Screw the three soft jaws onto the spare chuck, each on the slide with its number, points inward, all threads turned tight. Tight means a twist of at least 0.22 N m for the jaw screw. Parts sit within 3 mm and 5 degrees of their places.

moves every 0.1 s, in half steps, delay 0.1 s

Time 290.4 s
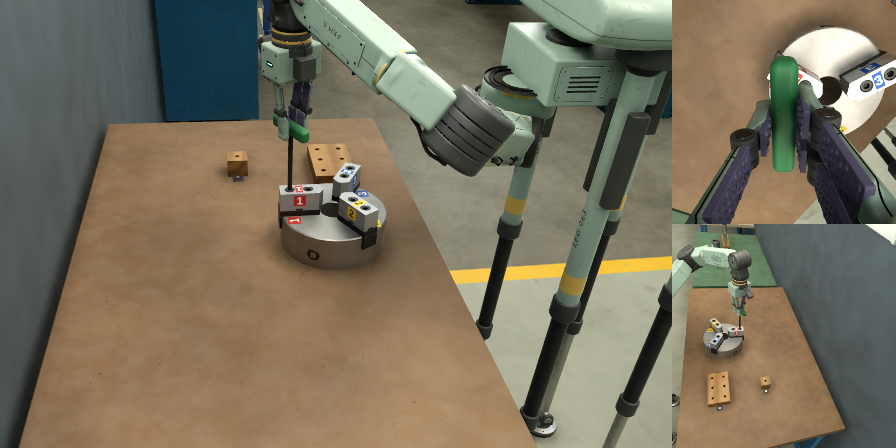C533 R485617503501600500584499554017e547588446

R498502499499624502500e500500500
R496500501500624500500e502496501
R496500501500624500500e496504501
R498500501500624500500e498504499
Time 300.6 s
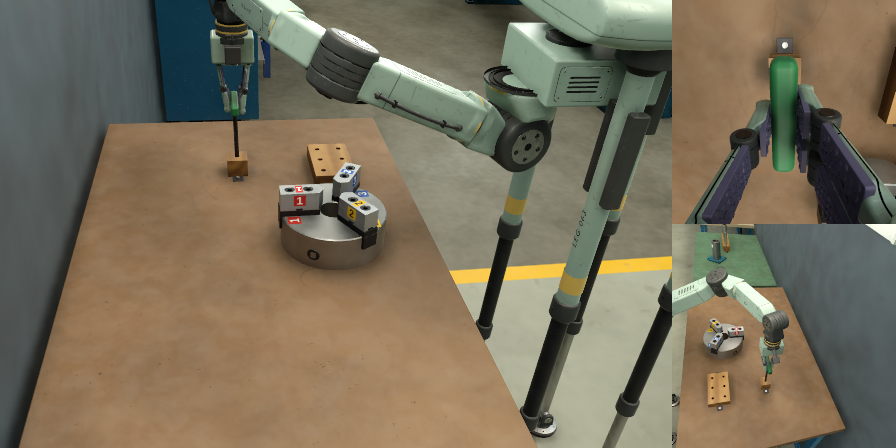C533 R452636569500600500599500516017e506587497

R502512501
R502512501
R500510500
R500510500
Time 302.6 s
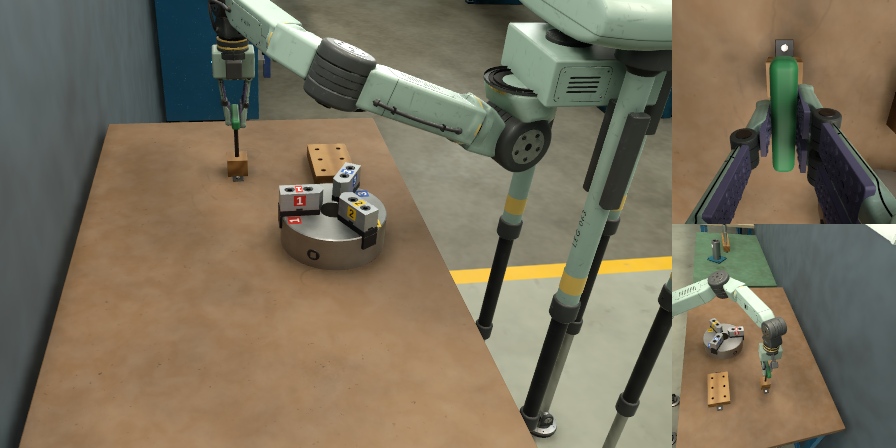C533 R452643569500600500599500516017e505590496

hold
hold
hold
hold
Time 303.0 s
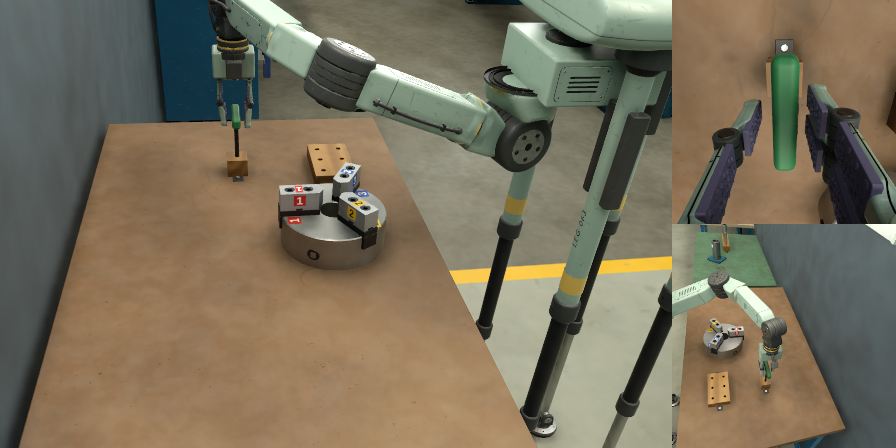C533 R452643569500600500599500516036e505590496

R500490500500498500514
R500466500
R502438499
R509412497
R526404491500500500533e517466499
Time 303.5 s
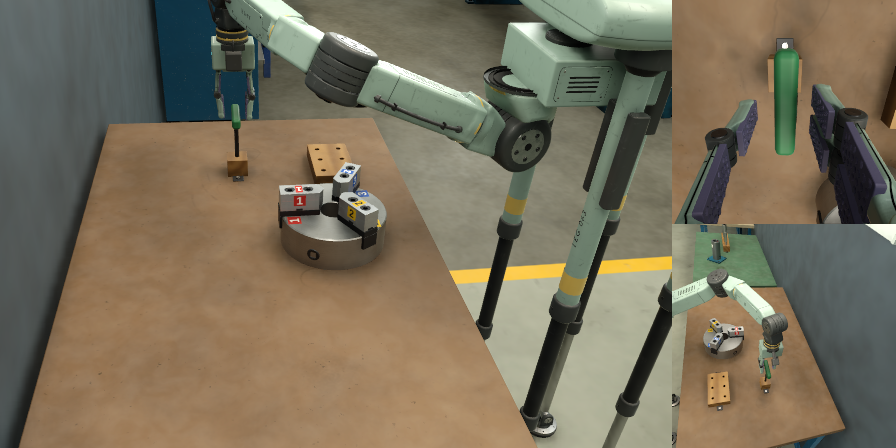C533 R452637569500600500599500517047e506587496

R556418481e519480472
R573442474e524484453
R569464472
R549480481
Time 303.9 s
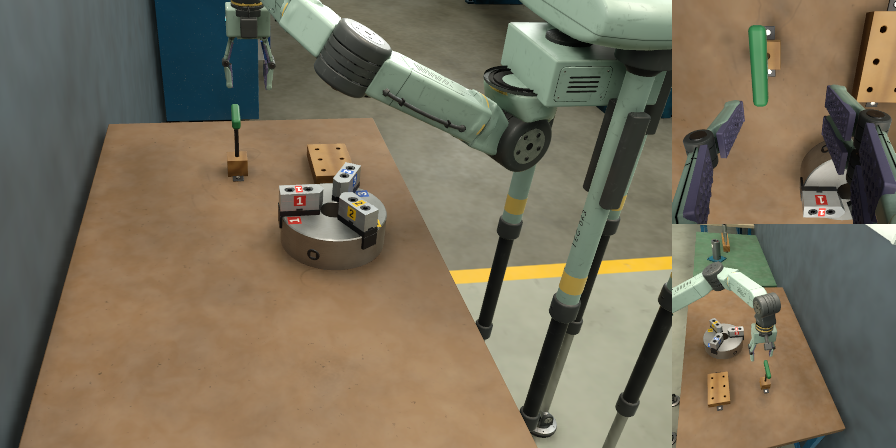C533 R462620565499600500599501516069e510581492

R526492491
hold
hold
hold
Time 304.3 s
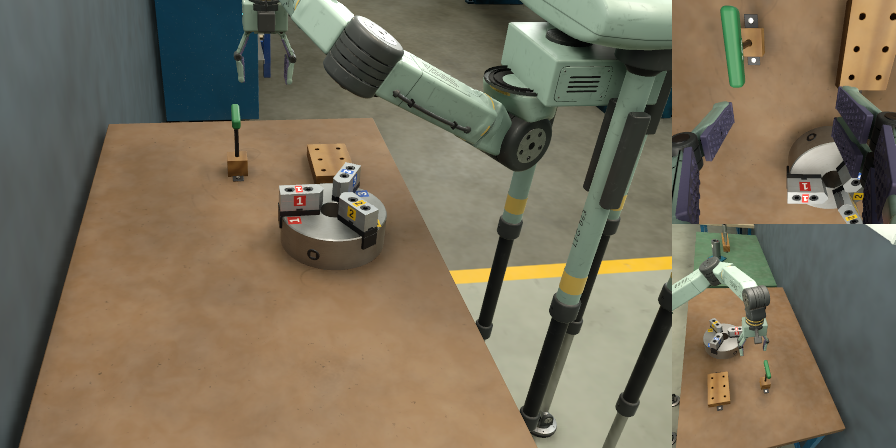C533 R469617563499600500599501517080e513579487

hold
hold
hold
hold
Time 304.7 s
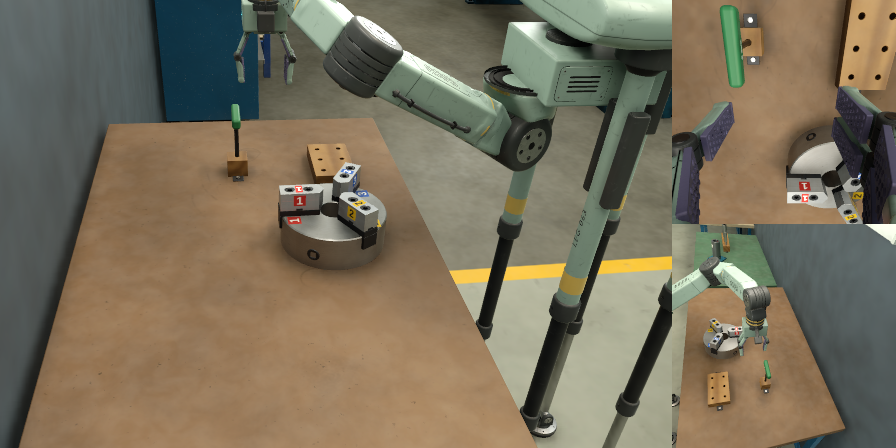C533 R469617563500600500599500517080e513579488

hold
hold
hold
hold
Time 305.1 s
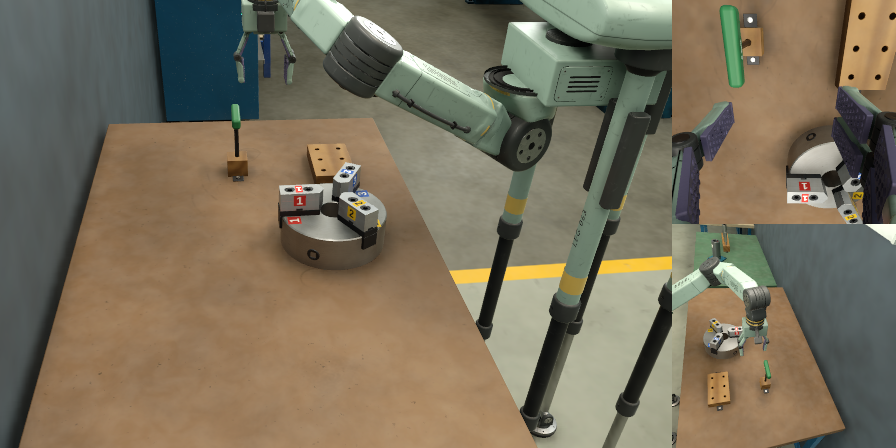C533 R469617563500600500599500517080e513580488

done
